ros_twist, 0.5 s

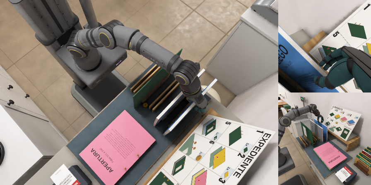R 630 131 1062, -9 0 -100, 100 0 -9, 25, tips 13 20 104, 20 58 105, 5 58 105. Base. Camera 605 -162 1833, -21 21 -95, 72 69 0

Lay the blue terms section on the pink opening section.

twist: {linear: {x: 0.000, y: 0.000, z: -0.098}, angular: {x: 0.01, y: 0.01, z: 0.00}}
gripper: {position: 0.025}
thumb: {thumb_x: 0.000, thumb_y: 0.000, thumb_z: 0.000}
index: {index_x: 0.000, index_y: 0.000, index_z: 0.000}
middle: {middle_x: 0.000, middle_y: 0.000, middle_z: 0.000}
cmd_vel: {linear: {x: 0.000, y: 0.000}, angular: {z: 0.000}}
